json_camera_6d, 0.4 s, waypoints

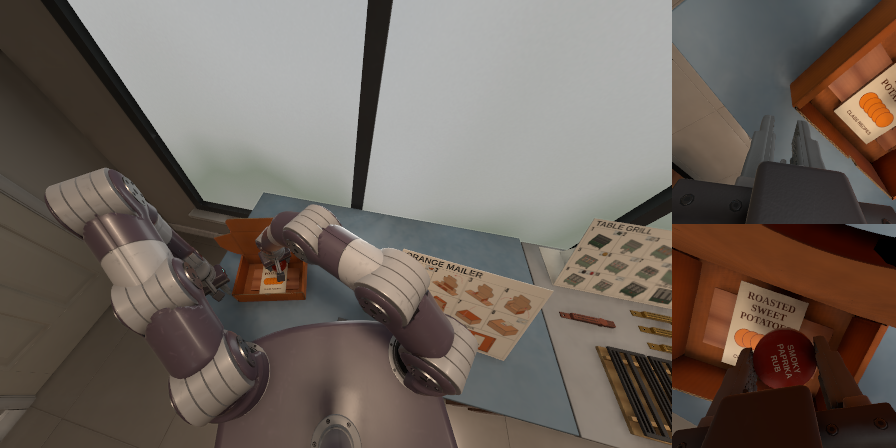R -217 147 841, -13 44 89, 85 -41 33, 57. L -381 233 758, 4 61 79, 80 -50 34, 20. Base. Camera 879, 0 -60 -80
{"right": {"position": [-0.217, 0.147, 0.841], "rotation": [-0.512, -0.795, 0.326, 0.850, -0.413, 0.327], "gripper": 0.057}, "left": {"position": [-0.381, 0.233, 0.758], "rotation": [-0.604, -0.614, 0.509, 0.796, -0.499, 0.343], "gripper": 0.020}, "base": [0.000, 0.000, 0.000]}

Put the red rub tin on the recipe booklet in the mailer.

{"right": {"position": [-0.275, 0.165, 0.871], "rotation": [-0.540, -0.786, 0.302, 0.832, -0.444, 0.331], "gripper": 0.046}, "left": {"position": [-0.381, 0.233, 0.759], "rotation": [-0.604, -0.614, 0.509, 0.796, -0.499, 0.343], "gripper": 0.020}, "base": [0.000, 0.000, 0.000]}
